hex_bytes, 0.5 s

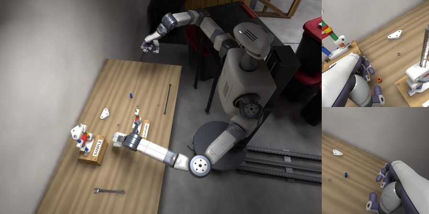R -100 878 998, -8 95 -31, -99 -4 16, 15, tips 18 25 107, 17 68 108, 7 43 74, -10 40 66, -21 39 59. L -251 1072 502, 4 96 26, 95 4 -31, 18, tips 17 -24 106, 17 -70 108, 6 -44 74, -10 -40 66, -21 -39 60. Base. Camera 1157, -3 83 56, 100 4 0

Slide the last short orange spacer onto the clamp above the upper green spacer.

800800800800800800D6A8008008008008008008008008008008008008008008007557749708027DE82FD0A800800800800800800800800800800800800800800800800800800
